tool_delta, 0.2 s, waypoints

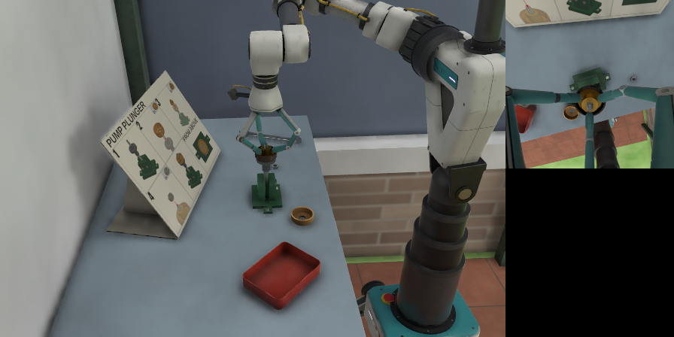R 16 674 1077, 0 100 0, 72 0 70, 33, tips 0 -23 167, 20 12 168, -20 11 168. Camera 1625, -1 55 84, 100 3 0

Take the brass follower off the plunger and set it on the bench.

R500500500500500500491t500505500i495497500m505498500
